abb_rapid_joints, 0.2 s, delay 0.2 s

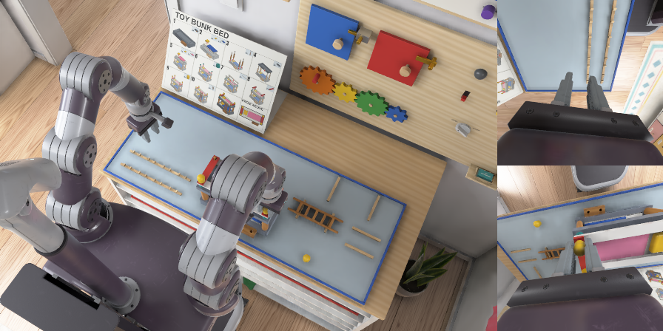R joints 0 3 38 117 1 23 -1, 334 -189 906, 0 1 -100, 0 100 1, 22. L joints 10 30 15 114 0 21 70, 399 248 869, 0 0 -100, -98 18 0, 30. Torso joints 686. Base. Camera -105 -379 2188, 38 21 -90, 47 -88 -1
T_ROB_R: MoveAbsJ [0.4,2.6,37.6,117.0,0.8,22.8,-1.4], vmax, fine, tool0;
T_ROB_R: g_MoveTo 21.7;
T_ROB_L: MoveAbsJ [9.9,29.6,15.5,114.2,-0.3,20.7,70.2], vmax, fine, tool0;
T_ROB_L: g_MoveTo 29.5;
Set_torso [685.6];
Set_base [0.0,0.0,0.0];

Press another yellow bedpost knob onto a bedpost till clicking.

T_ROB_R: MoveAbsJ [0.4,4.2,38.8,116.4,0.9,20.7,-1.5], vmax, fine, tool0;
T_ROB_R: g_MoveTo 10.7;
T_ROB_L: MoveAbsJ [9.8,29.7,15.5,114.1,-0.4,20.8,70.2], vmax, fine, tool0;
